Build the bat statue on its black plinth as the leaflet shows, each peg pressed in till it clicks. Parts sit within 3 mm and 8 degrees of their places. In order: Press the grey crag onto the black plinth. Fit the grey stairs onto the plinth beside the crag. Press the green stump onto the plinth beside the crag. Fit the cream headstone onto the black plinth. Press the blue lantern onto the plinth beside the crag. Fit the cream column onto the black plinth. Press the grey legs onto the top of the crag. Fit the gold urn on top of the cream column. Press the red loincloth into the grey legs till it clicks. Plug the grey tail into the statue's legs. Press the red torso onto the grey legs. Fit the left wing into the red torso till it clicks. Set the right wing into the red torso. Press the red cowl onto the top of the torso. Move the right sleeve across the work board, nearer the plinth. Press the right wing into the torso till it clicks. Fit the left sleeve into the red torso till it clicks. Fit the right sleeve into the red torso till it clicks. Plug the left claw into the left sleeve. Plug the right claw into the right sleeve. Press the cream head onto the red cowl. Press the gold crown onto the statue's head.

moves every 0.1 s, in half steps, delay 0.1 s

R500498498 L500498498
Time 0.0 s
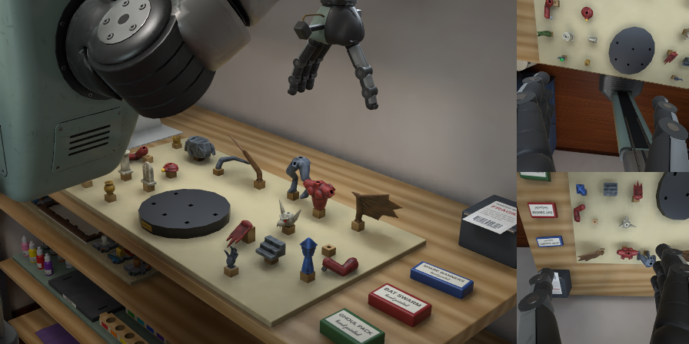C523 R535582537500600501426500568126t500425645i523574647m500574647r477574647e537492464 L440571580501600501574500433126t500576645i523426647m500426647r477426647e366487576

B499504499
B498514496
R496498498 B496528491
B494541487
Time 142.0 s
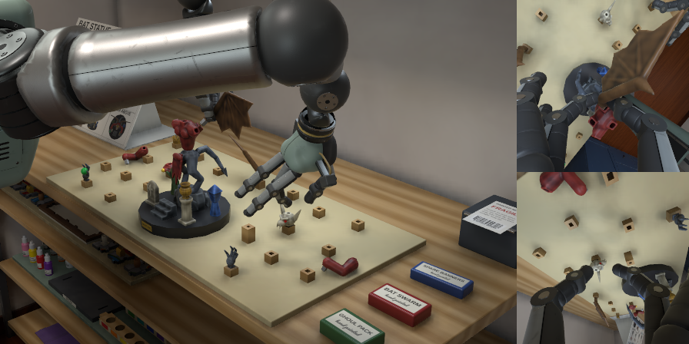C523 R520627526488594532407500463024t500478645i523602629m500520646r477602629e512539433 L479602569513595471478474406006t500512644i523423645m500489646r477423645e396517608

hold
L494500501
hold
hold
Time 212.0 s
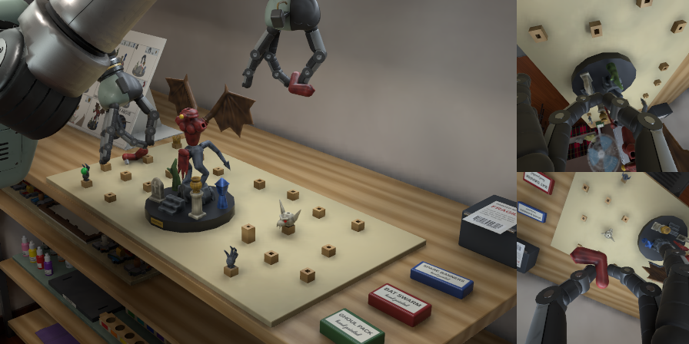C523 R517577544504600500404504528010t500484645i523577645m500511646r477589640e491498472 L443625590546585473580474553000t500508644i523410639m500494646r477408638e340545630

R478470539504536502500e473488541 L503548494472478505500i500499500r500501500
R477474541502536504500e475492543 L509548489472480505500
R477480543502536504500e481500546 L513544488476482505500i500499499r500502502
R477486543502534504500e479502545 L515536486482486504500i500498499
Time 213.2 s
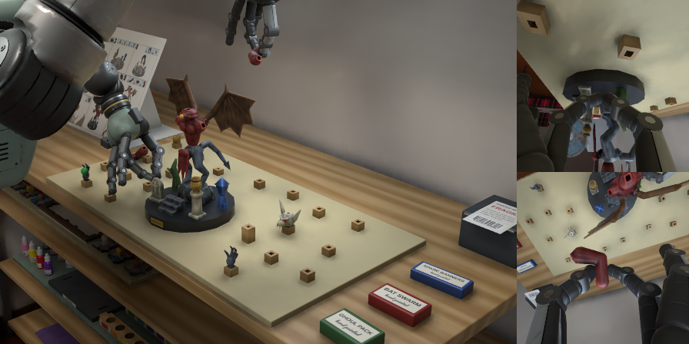C523 R502571574497600504456495590010t500484645i523577645m500511646r477589640e478499498 L447641587548578460566498575000t500508644i523409638m500494646r477409638e343556631

R478534537502536504500e502526532
R478536535500536504500e496526535
R478540535500536504500e500534536
R482546534500536504500
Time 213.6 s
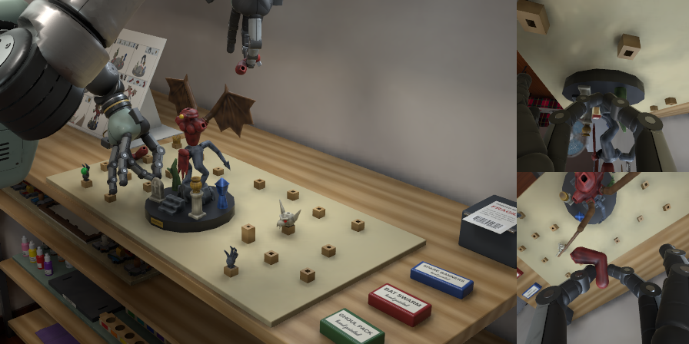C523 R497579583494600505483494598010t500484645i523577645m500511646r477589640e479505505 L447641587548578460566498575000t500508644i523410638m500494646r477410638e343556631

R482550532501536506500
R483552530501536506500
R481556530500536504500
R481558528500534504500
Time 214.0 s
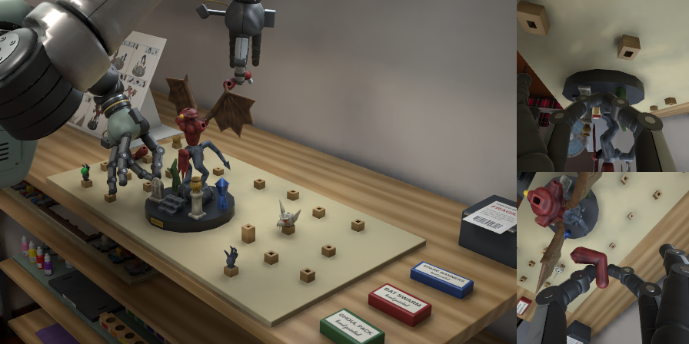C523 R493590591492599507511494599010t500484645i523577645m500511646r477589640e481514512 L447641587548578460566498575000t500508644i523410638m500494646r477410638e343556631

R483560526499534506500
R485564526499536506500
R485568526501536506500
R485572524499536506500
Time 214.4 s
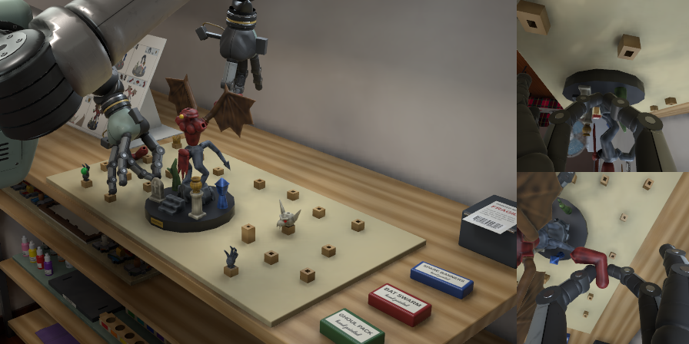C523 R489604598490599508537497593010t500484645i523577645m500511646r477589640e482525518 L447641587548578460566498575000t500508644i523410638m500494646r477410638e343556631

R486574522498536504500
R486578522498536504500e491558527
R486580520499536506500
R488584517499536506500
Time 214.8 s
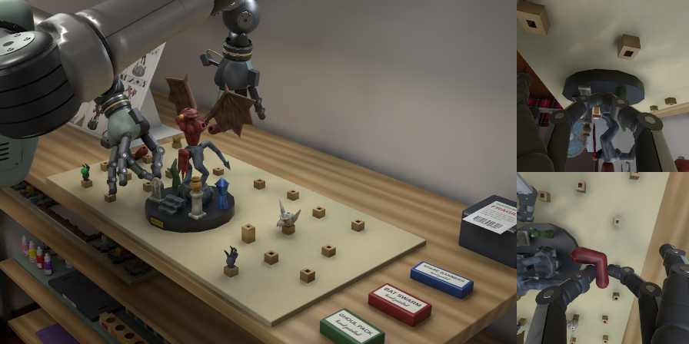C523 R487620604488599509562500579010t500484645i523577645m500511646r477589640e481538524 L447641587548578460566498575000t500508644i523410638m500494646r477410638e343556631

R491582513499532506500
R493576509498530504500t500516493m500480491
R495566507498526504500
R494556503500522504500
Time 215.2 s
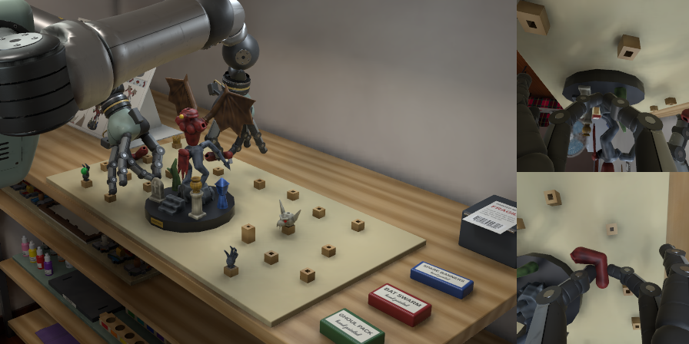C523 R485639608486598510580505560010t500484645i523577645m500511646r477589640e479552528 L447641587548578460566498575000t500508644i523410638m500494646r477410638e343556631

R496542498500514502500
R500528496
R500516496
hold
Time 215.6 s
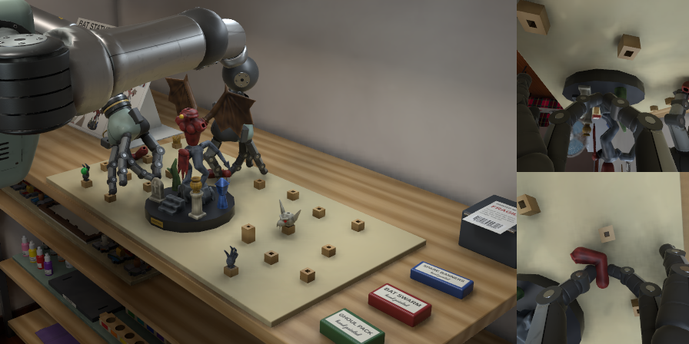C523 R484649609485598511586507551010t500484645i523577645m500512646r477589640e476560530 L447641587548578460566498575000t500508644i523410638m500494646r477410638e343556631

hold
hold
hold
hold
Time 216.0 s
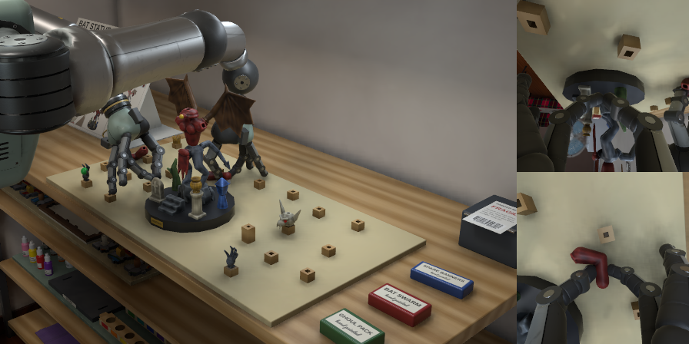C523 R484650609485598511585507552010t500484645i523577645m500512646r477589640e476560530 L447641587548578460566498575000t500508644i523410638m500494646r477410638e343556631

R499498492 L502498496
R501498490 L504496496
hold
L500498496
hold
